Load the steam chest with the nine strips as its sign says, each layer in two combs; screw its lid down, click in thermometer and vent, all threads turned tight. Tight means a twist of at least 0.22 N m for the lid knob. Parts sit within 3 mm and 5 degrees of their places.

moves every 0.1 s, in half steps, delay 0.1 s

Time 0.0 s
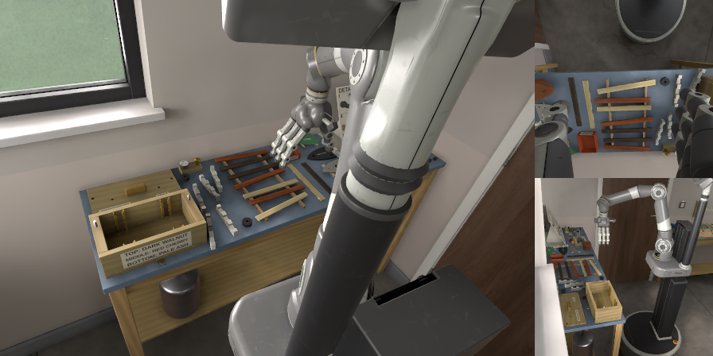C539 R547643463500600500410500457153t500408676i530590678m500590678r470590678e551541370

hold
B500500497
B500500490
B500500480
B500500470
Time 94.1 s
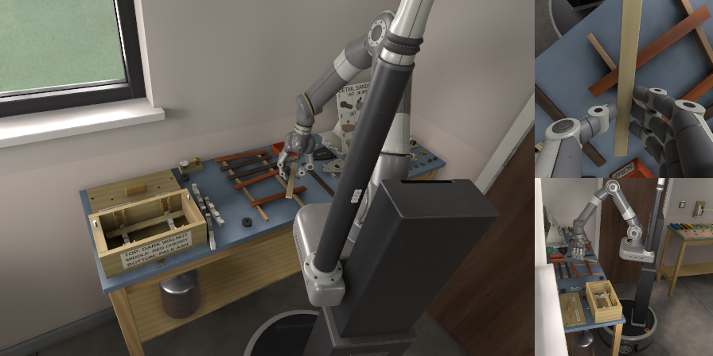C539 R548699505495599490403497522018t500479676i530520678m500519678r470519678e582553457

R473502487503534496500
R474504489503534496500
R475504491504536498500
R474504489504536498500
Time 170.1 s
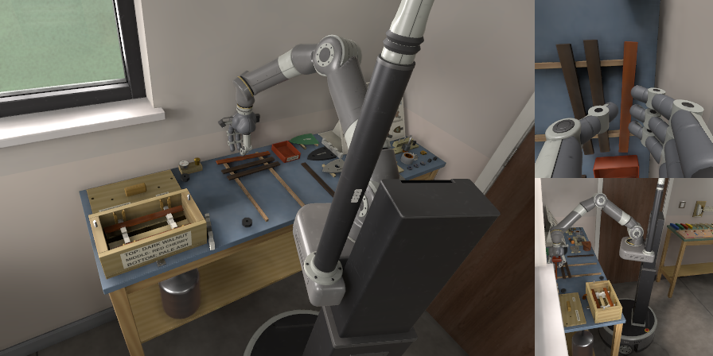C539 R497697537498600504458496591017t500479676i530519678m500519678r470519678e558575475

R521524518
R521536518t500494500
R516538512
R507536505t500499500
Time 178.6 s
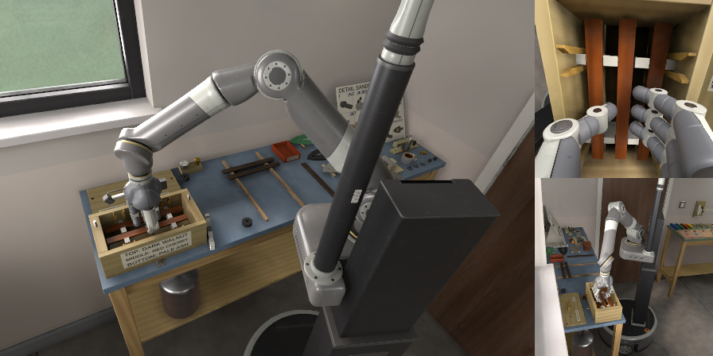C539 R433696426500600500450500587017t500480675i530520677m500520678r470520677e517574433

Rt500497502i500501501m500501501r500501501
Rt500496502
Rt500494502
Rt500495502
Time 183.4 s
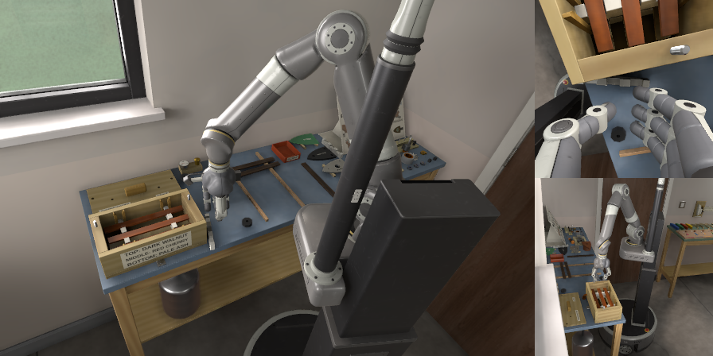C539 R484694444500600500475500597023t500476676i530521678m500522678r470522678e548551435

R500534500
R500540500
R500536500
R502530499
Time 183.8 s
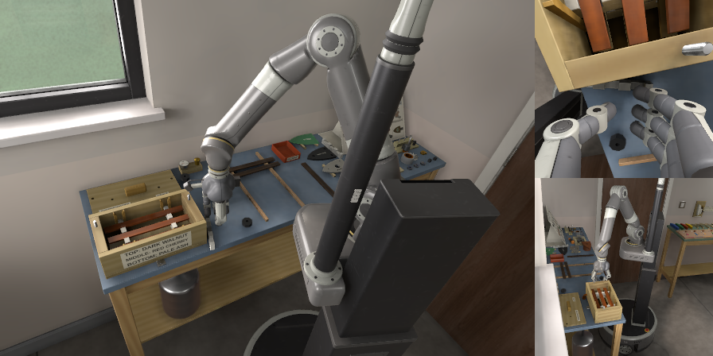C539 R484701444500600500474500597023t500476676i530521678m500522678r470522678e544553437

R503526501
R501516502
hold
hold
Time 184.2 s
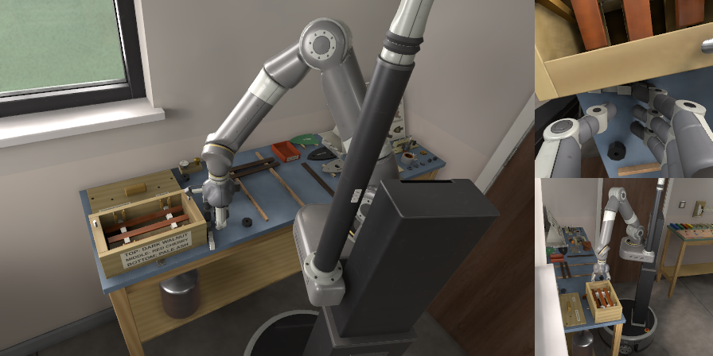C539 R484706444500600500475500597023t500476676i530521678m500522678r470522678e541556439

R497502511
R493502524
R492500532e502510521
R492500532i500502501
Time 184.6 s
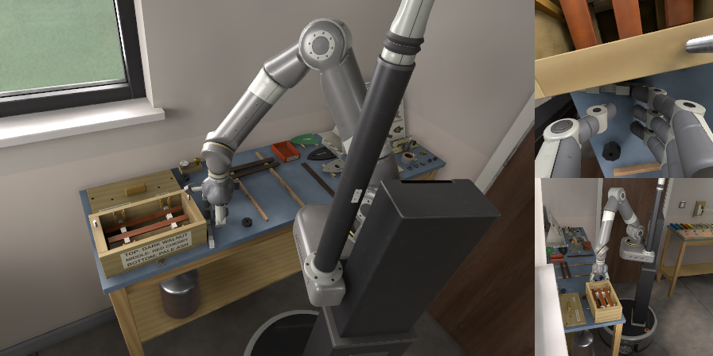C539 R483706447500600500474500597023t500476676i530520678m500522678r470522678e541557440

R492500532
R492500532i500503501
R492502532
R494502531
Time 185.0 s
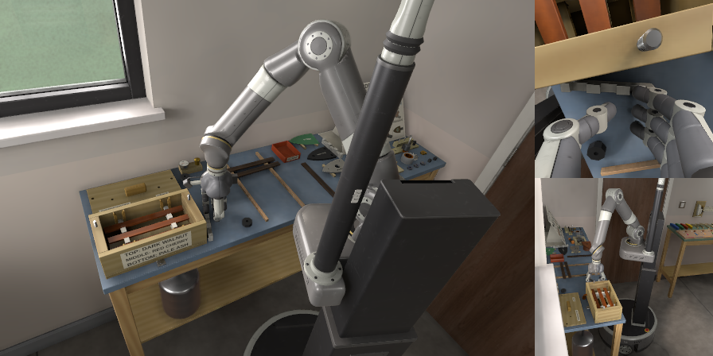C539 R481706454500600500474500597023t500476676i530520678m500522678r470522678e541559444

R494500531
R492500532i500503501
R491502530i500503501
R493502529
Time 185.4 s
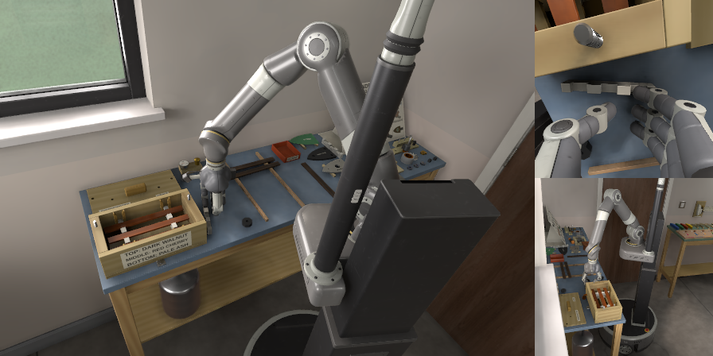C539 R479706461500600500474500597023t500476676i530521678m500522678r470522678e541560447

R492500532
R492502532
R491502530
R493502529
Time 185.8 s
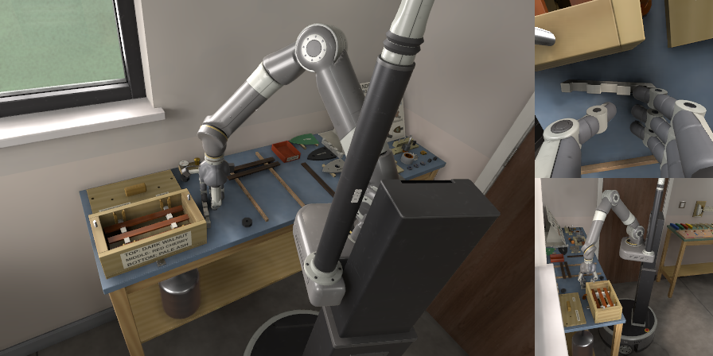C539 R477706467500600500475500597023t500476676i530521678m500522678r470522678e541562450

R494502531i500503501
R494502531
R491502530
R491502530
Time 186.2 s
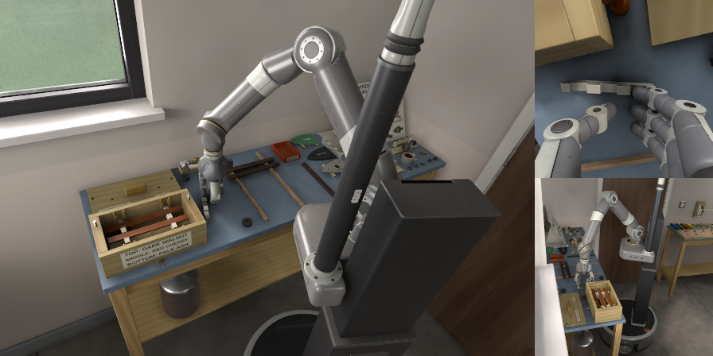C539 R476706474500600500474500597023t500476676i530521678m500522678r470522678e541565453

R491500530
R493500529i500504501
R493502529
R493502529
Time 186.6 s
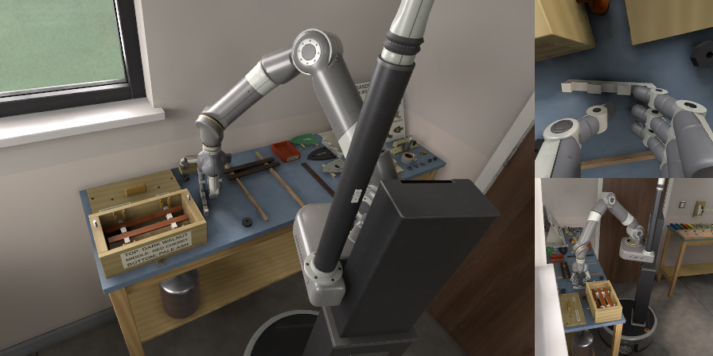C539 R474706481500600500474500597023t500476676i530522678m500522678r470522678e540567456

R496502518i500502501
hold
hold
R500480496
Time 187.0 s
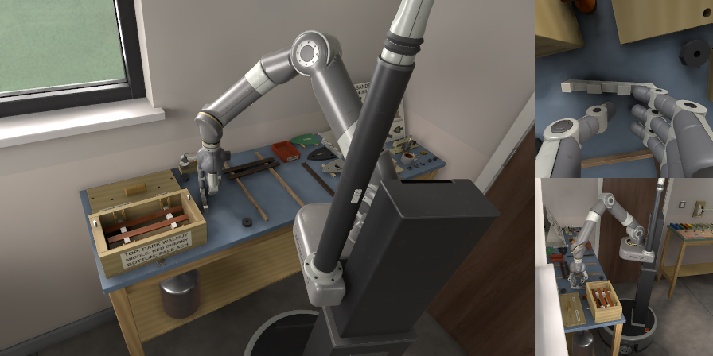C539 R473706484499600500474500597023t500476676i530522678m500522678r470522678e540568458

R501462493499506498500
R498464492501518497500i500499500
R496482493501530497500i500498499
R494494494501536497500
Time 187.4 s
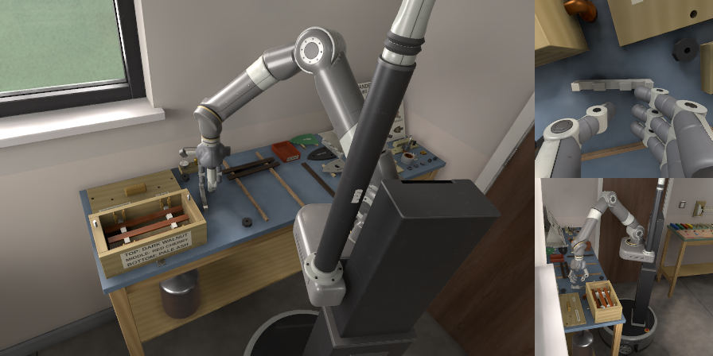C539 R473700482501600500484500599023t500476676i530523679m500522678r470522678e541565455

R494498494502538499500e491500491
R494496494502538499500
R495498496501538497500
R494500494501538497500
